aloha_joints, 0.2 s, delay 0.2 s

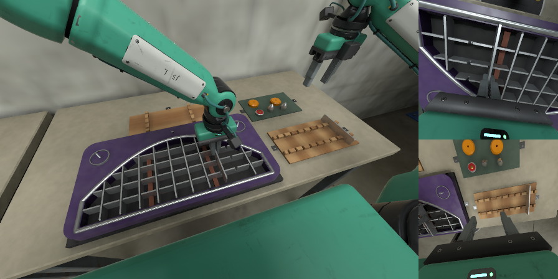R joints 102 78 -73 110 -77 116 35, 452 -465 1096, 0 0 -100, 1 -100 0, 56. L joints 133 -12 -125 104 -44 47 83, 409 -130 924, -1 -1 -100, -1 100 -1, 3. Torso joints 556. Base. Head -17 50. Camera 128 -25 1342, 61 -19 -77, -29 -96 0
[2.327, -0.206, -2.176, 1.818, -0.776, 0.817, 1.457, 0.03, 1.781, 1.369, -1.278, 1.923, -1.342, 2.018, 0.607, 0.51, 0.556, 0.000, 0.000, 0.000, -0.296, 0.874]

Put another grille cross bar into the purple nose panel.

[2.226, -0.197, -2.163, 1.821, -0.920, 0.822, 1.557, 0.00, 1.781, 1.370, -1.278, 1.925, -1.342, 2.017, 0.607, 0.51, 0.556, 0.000, 0.000, 0.000, -0.296, 0.874]
